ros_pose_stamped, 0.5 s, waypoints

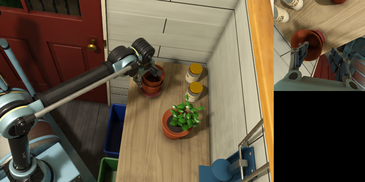R 256 702 170, 1 17 -98, 0 -98 -17, 80. Camera 727 175 1274, -34 35 -87, 62 78 7
pose: {position: {x: 0.2564, y: 0.7019, z: 0.1701}, orientation: {x: -0.996, y: 0.001, z: -0.006, w: 0.087}}
gripper: {position: 0.0800}

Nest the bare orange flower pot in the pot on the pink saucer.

pose: {position: {x: 0.2546, y: 0.6837, z: 0.2721}, orientation: {x: -0.996, y: 0.001, z: -0.006, w: 0.087}}
gripper: {position: 0.1200}
